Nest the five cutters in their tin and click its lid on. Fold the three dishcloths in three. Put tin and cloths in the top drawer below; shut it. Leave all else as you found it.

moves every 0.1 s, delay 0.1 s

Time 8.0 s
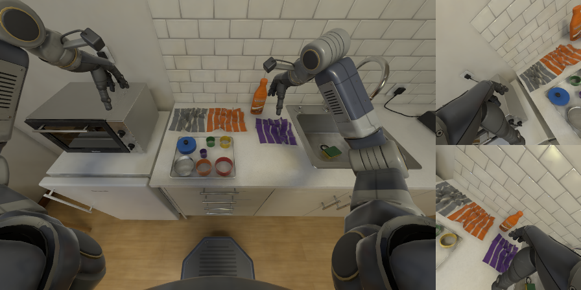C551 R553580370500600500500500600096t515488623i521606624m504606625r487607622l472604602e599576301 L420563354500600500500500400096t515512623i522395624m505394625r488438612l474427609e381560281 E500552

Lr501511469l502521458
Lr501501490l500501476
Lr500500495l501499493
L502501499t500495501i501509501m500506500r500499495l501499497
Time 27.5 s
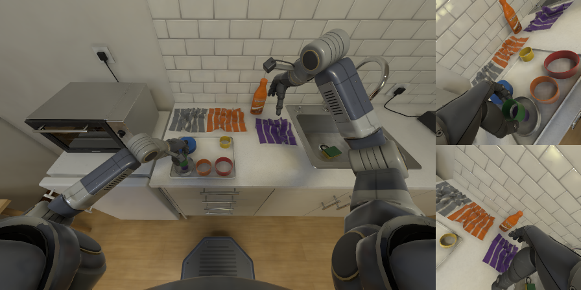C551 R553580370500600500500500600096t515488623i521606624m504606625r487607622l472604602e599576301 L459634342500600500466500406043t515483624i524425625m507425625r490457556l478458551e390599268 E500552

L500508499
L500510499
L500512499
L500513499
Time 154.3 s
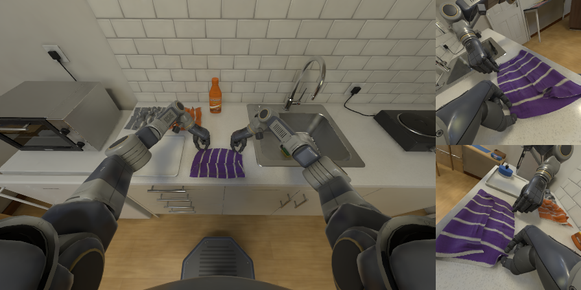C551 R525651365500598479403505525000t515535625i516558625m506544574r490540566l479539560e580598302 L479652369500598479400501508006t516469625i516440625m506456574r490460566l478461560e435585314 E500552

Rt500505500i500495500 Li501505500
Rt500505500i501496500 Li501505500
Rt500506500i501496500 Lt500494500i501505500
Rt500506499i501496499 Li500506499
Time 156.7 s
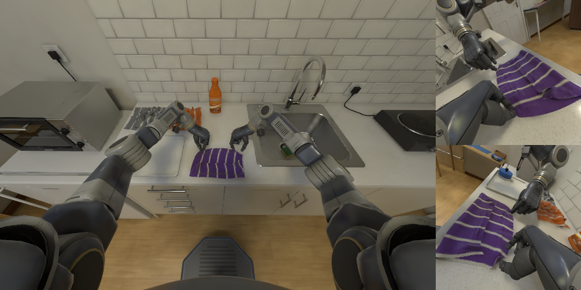C551 R525647365500598478403506524016t515525625i515569625m506543573r491540565l478539559e581596302 L479651368500598478400502508000t516462626i517449626m506455563r490459557l478459552e435586313 E500552

R500498497503486502500 Lr500498499
R500499496504484501500
R500499496503483501500
R501500496503483502500e493491509
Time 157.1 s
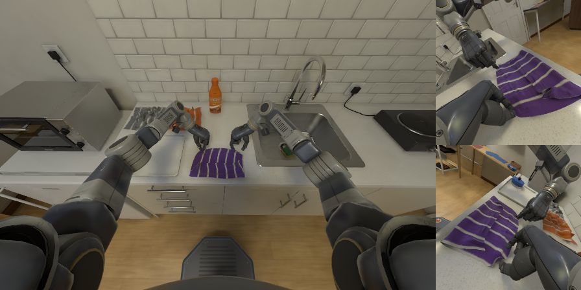C551 R525645364502599484400502501018t515524625i515570625m506543575r491540566l478539559e580595304 L479651368500598478400502508000t516462626i517449626m506455563r490457556l478458551e435586313 E500552

R501500496504483502500e494491508
R501499496504483502500
R501500496503483502500
R501500496503483502500
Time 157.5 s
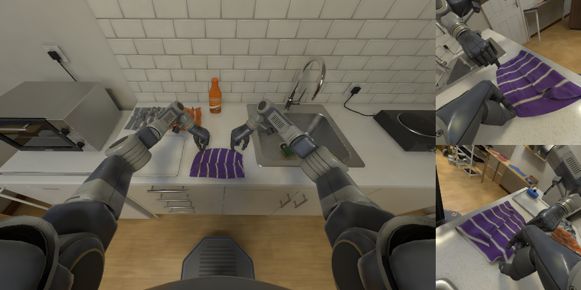C551 R526645363503599489402500478018t515524625i515570625m506543575r491540566l478539559e577592307 L479652368500598478400502508000t516462626i517449626m506455563r490457556l478458551e435586313 E500552

R501499496503483502500
R501499496503484502500
R501500496504484502500
R501500496504483501500
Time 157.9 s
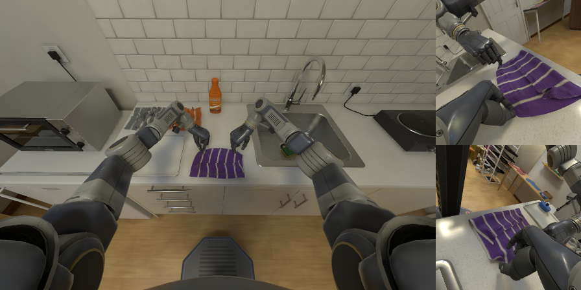C551 R526645362501600495413499451018t515524625i515570625m506543575r491540566l478539559e574590309 L479652368500598478400502508000t516462626i517449626m506455563r490457556l478458551e435586313 E500552

R501500496503485501500
R501499497502489501500
R501500498501494501500
hold
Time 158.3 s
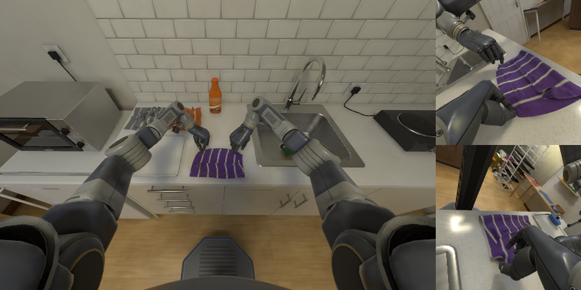C551 R527645361500600500425500434018t515524625i515570625m506543575r491540566l478539559e572588311 L479652368500598478400502508000t516462626i517449626m506455563r490457556l478458551e435586313 E500552

hold
hold
R500501499
R500503499
R500506499
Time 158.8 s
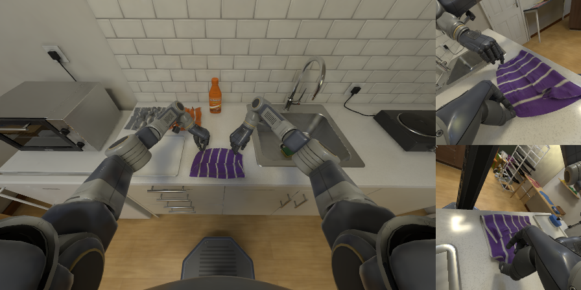C551 R527646361499600500425499434018t515524625i515570625m506543575r491540566l478539559e571588311 L479652368500598478400502508000t516462626i517449626m506455563r490457556l478458551e435586313 E500552

R500509499
R500510499
R500508499
R500506499
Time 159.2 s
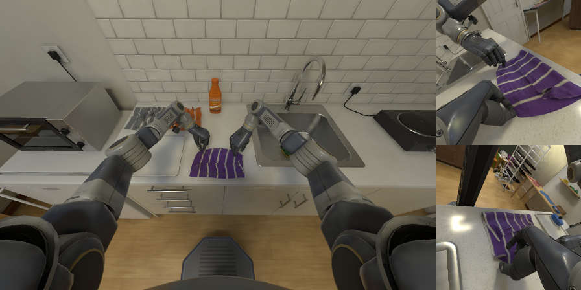C551 R527649361499600500425499434018t515524625i515570625m506543575r491540566l478539559e570589311 L479652368500598478400502508000t516462626i517449626m506455563r490457556l478458551e435586313 E500552

R500504499
R499502499
hold
hold
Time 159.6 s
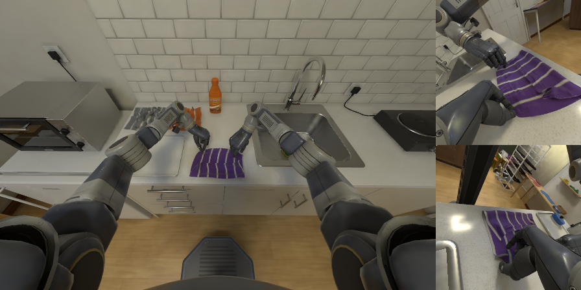C551 R526652361499600500425499434018t515524625i515570625m506543575r491540566l478539559e569590311 L479652368500598478400502508000t516462626i517449626m506455563r490457556l478458551e435586313 E500552

hold
Rt500506500i500495500
hold
Rt500506500i500495500
Rt500505500i500495500
Rt500504500i500495500
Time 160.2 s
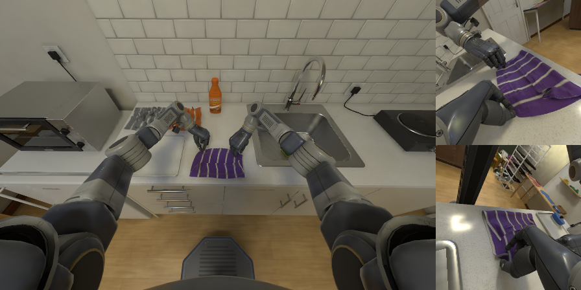C551 R526652361499600500425499434010t515529625i515566626m506543575r491540566l478539559e569590311 L479652368500598478400502508000t516462626i517449626m506455563r490457556l478458551e435586313 E500552

Rt499505500i500494500
Rt500505500i501494500
Rt500505500i501494500
Rt500505500i501494500
